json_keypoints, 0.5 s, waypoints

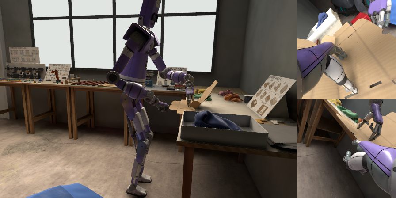R 213 -89 736, 17 16 -97, 73 65 23, 0, tips 31 78 95, 27 143 97, 5 40 64, -10 38 58. L 404 41 816, 11 -1 -99, -6 100 -1, 91, tips 14 6 125, 24 -100 125, 6 -100 125, -10 -40 64. Base. Camera 415 -1579 1165, -21 96 -20, 98 22 2
{"right": {"points": [192.7, -107.8, 853.0, 206.1, -95.6, 733.9, 220.6, -82.7, 738.6], "thumb": [31.5, 78.2, 95.3], "index": [27.1, 143.3, 96.9], "middle": [5.2, 39.9, 63.6], "ring": [-9.8, 37.6, 58.5]}, "left": {"points": [391.0, 41.5, 935.1, 401.2, 95.9, 815.1, 407.6, -14.7, 816.6], "thumb": [14.3, 6.0, 124.7], "index": [23.5, -99.7, 125.3], "middle": [6.0, -99.8, 125.0], "ring": [-10.0, -40.5, 64.2]}, "base": [0.0, 0.0, 0.000]}

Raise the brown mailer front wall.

{"right": {"points": [212.8, -106.8, 909.3, 216.5, -102.9, 789.1, 230.4, -88.7, 791.6], "thumb": [31.7, 78.0, 95.2], "index": [25.0, 147.2, 91.7], "middle": [5.2, 39.9, 64.2], "ring": [-9.8, 38.1, 58.8]}, "left": {"points": [391.0, 42.6, 927.0, 400.2, 98.4, 807.7, 407.6, -11.1, 807.6], "thumb": [15.3, 4.5, 124.7], "index": [23.6, -98.1, 126.0], "middle": [6.0, -98.5, 125.2], "ring": [-10.0, -40.5, 63.1]}, "base": [0.3, -0.3, 0.000]}
